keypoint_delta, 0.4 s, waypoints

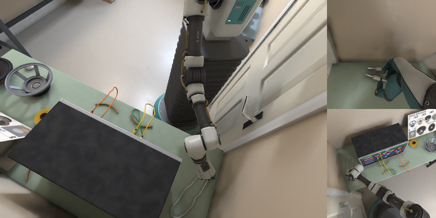R 299 791 100, 18 98 11, 52 0 -86, 13, tips 17 27 106, 17 67 108, 6 43 74, -10 40 66, -22 39 60. Base. Camera 1632, 11 88 46, 99 -12 0

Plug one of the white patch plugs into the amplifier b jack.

R506542501497501502501501494t500500500i500500499m500500500l500500499 B500500500
